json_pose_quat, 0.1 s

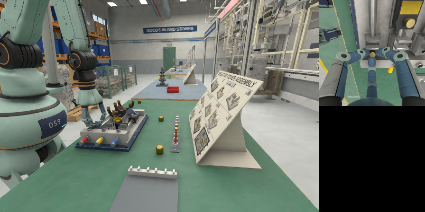R 294 -39 872, 1 -1 -100, 87 -50 1, 12, tips 0 -15 146, 14 10 146, -9 6 145. Base. Camera 646 -556 1120, -14 95 -29, 99 14 -2
{"arm": {"position": [0.294, -0.039, 0.872], "rotation": [0.004, 0.865, 0.501, 0.001], "gripper": 0.012, "thumb": [0.000, -0.015, 0.146], "index": [0.014, 0.010, 0.146], "middle": [-0.009, 0.006, 0.145]}, "base": [0.000, 0.000, 0.000]}

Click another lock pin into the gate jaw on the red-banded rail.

{"arm": {"position": [0.294, -0.038, 0.876], "rotation": [-0.001, 0.865, 0.501, -0.001], "gripper": 0.014, "index": [0.015, 0.010, 0.146], "middle": [-0.012, 0.007, 0.146]}}
